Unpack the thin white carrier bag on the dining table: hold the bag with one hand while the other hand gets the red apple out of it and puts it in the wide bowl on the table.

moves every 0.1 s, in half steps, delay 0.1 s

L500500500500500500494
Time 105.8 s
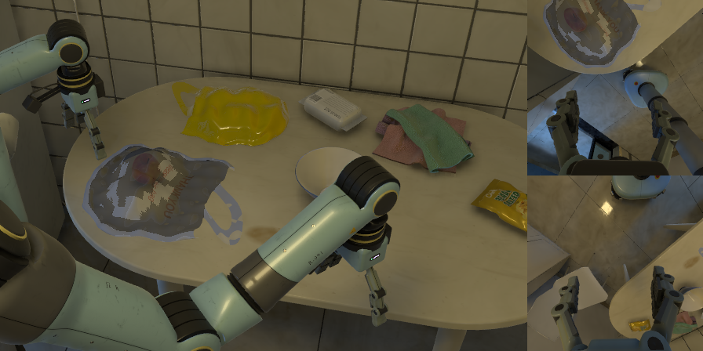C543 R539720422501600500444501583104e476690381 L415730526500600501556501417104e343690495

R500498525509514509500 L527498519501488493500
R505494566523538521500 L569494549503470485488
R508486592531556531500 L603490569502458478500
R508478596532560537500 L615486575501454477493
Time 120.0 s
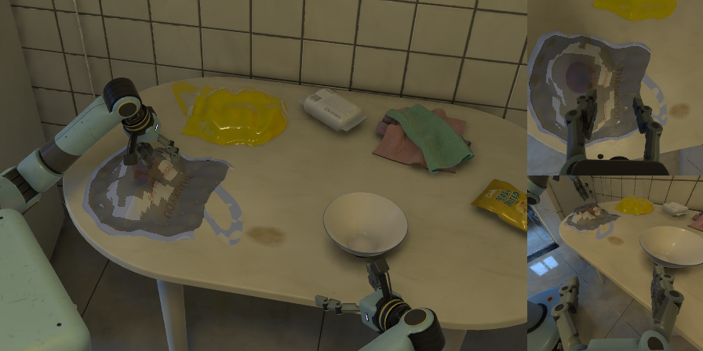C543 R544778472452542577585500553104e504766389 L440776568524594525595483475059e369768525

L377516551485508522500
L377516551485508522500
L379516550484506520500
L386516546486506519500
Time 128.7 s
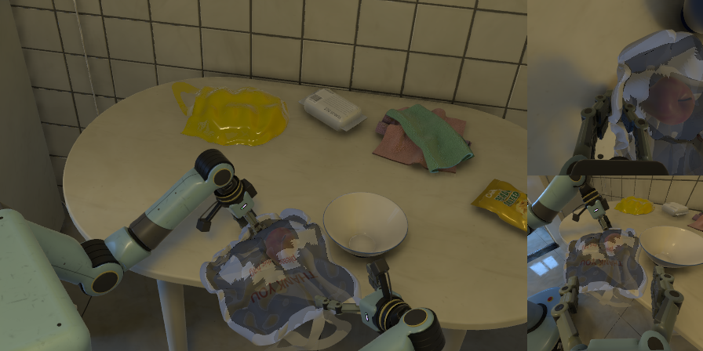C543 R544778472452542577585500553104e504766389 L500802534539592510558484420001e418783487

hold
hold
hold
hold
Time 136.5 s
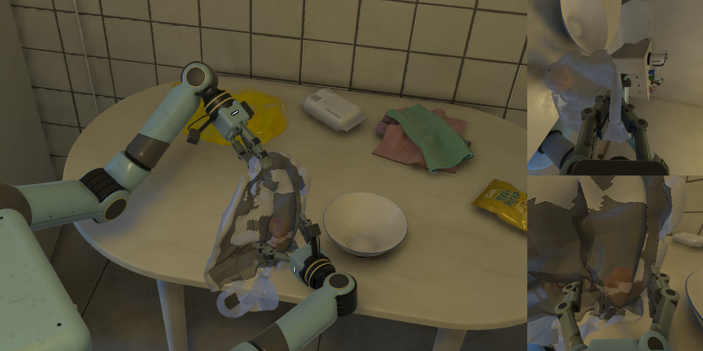C543 R512783515449514585586500551095e484768411 L504743524561551440529414457001e419760515

R482488546503500501500
R489492529503500501500
hold
hold
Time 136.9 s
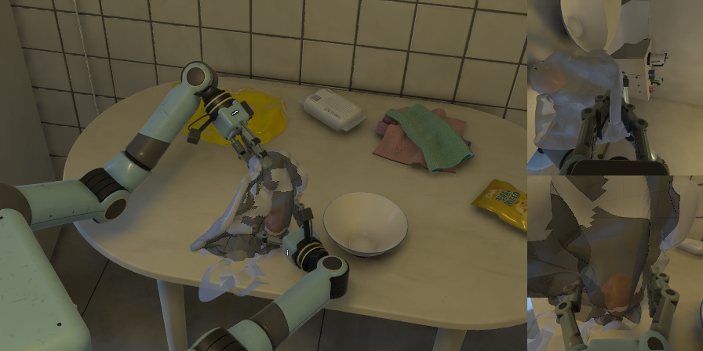C543 R509781524449512585586500552095e486759416 L504743524562551440529414457001e419760516

R500498500
hold
hold
hold
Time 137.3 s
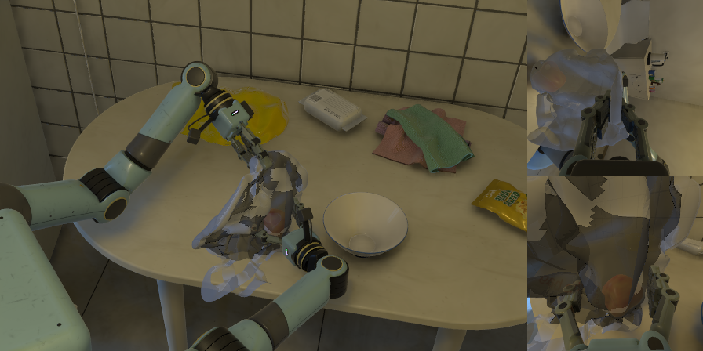C543 R509781524449512585586500552095e486759416 L504743524561551440529414457002e419760516

hold
L499498498
hold
hold
L499498498
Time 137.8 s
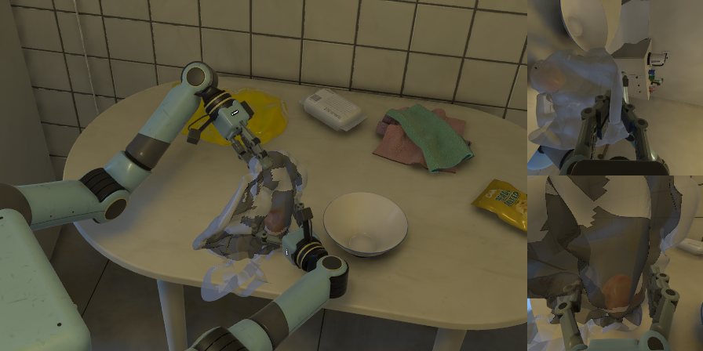C543 R509781524449512585586500551095e486759416 L504743524561551440529414457002e419760516

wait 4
R501498502 L501498486
R500496504500502500500 L505500472
R501496506503504501500 L506500467
R499498507 L506500467
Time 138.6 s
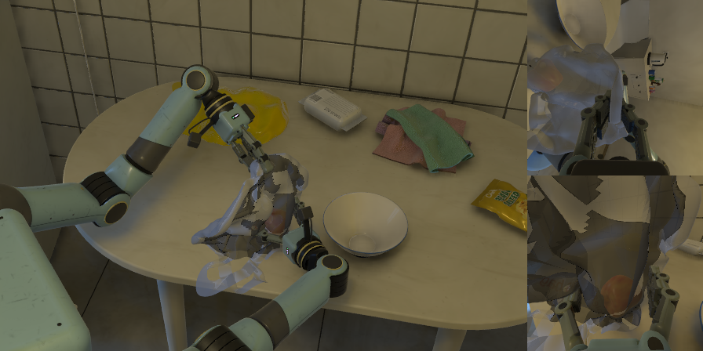C543 R509781525450512586586500551095e486759417 L505744520562551440529415457002e419761514

R500496509501504502500 L507500468
R499496507 L507500468
R499498503500502500500 L504498479
L500498491
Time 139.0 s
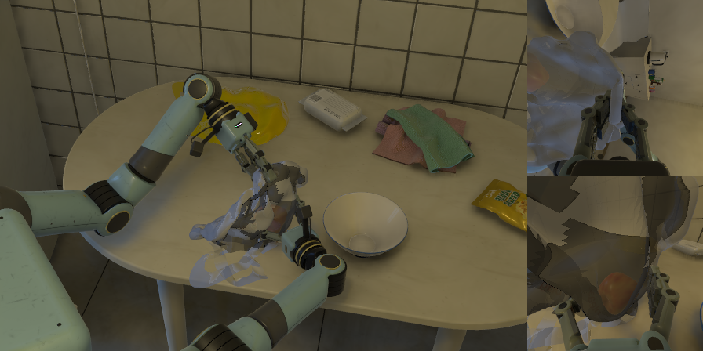C543 R509780526451510587587500549096e486759417 L507744514562551440529415457001e421764510

hold
hold
hold
hold
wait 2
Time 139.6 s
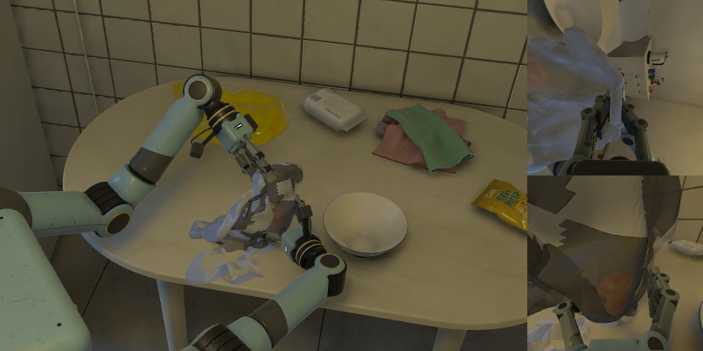C543 R509780526452510587587500549096e486759417 L506744514562551440529415457001e421764510

hold
hold
hold
hold
R516502471500500500497 L498498501
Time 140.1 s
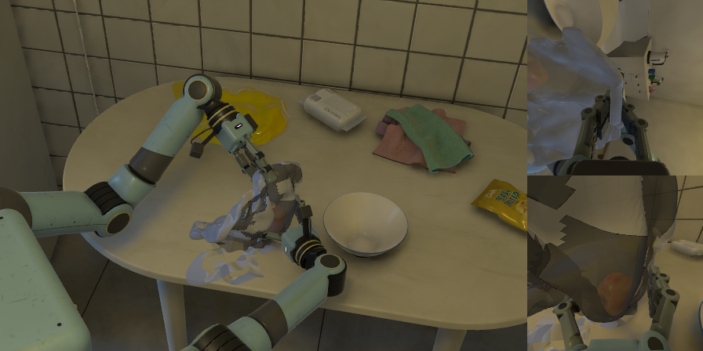C543 R509780526452510587587500549096e486759417 L506744514561551440529415457001e421764510

R532506439499498498495 L497498506
R542510419497498499500 L492498518
R540508420497496499497 L487496530502500499500
R539508423497496499500 L484496532510504494500
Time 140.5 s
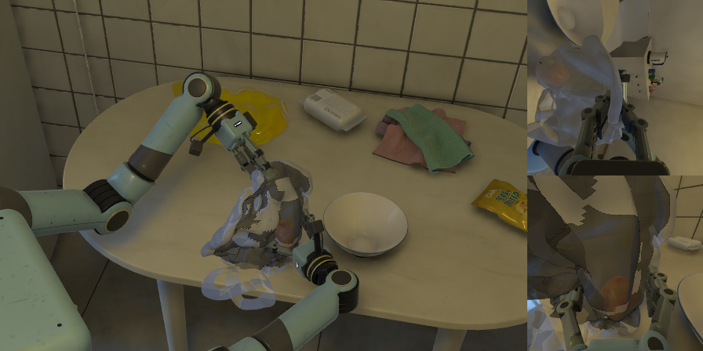C543 R516782514451512586587500549089e486766411 L506744516561551440529415457001e421764511

R539508423496496497497 L487498526522508486500
R540508420497496499490 L490498515537512477500
R537508427499496498500 L491498505550514470500
R524506452499498498508 L493498499557516466500
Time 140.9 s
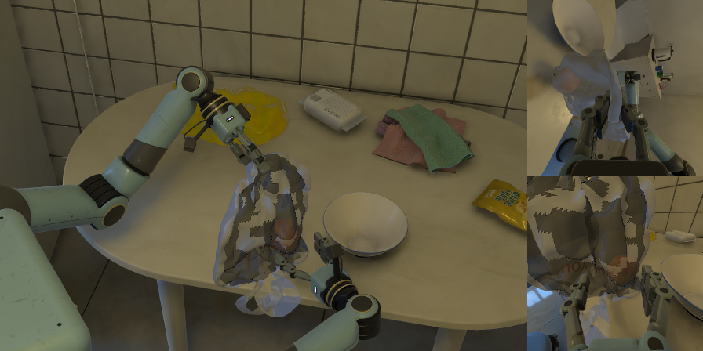C543 R524783499450515585586500551078e489771402 L503744521564555446516422440001e418763514

L492496498557518466500
L493496499557518466500
L495496498557518466500
R499498498 L495498496558520472500
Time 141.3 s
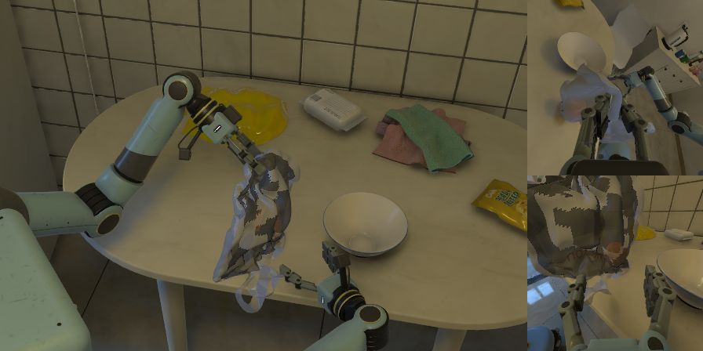C543 R526784495449516585586500551088e491773398 L502743521572557461491452413001e415767512

L495498496560520480500
L496498497563518485500
L498496497566518486500
L500496496566518486500
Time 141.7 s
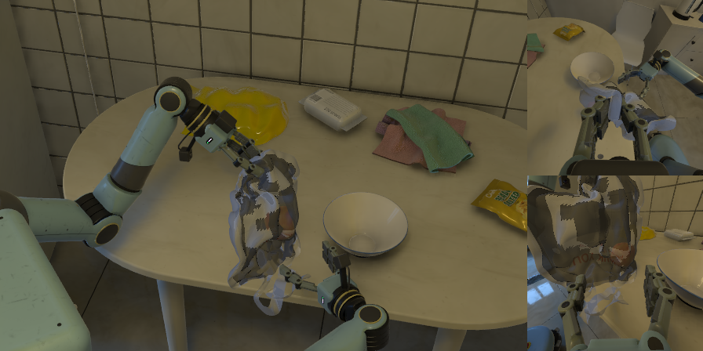C543 R526784495449516585586500551088e491773398 L501743521576561476474495404001e415771509

L500496496564518487500
L500496496565518489500
L502496495565518493500
L503498494564520501500
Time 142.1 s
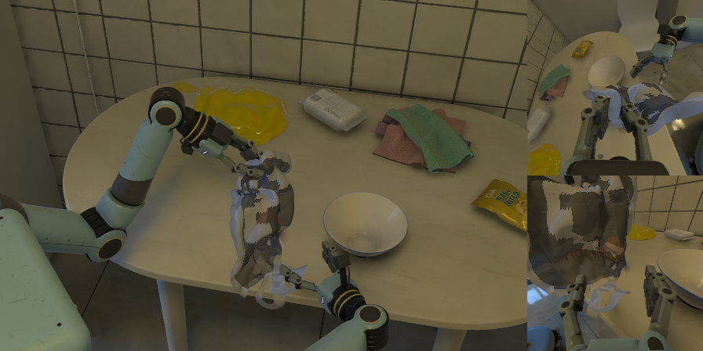C543 R526784495449516585586500552088e491773398 L501743520579561495463540416001e418775502

L504496495564520508500
L504498495564520512500
L503496494564520512500
L505496493564520512500
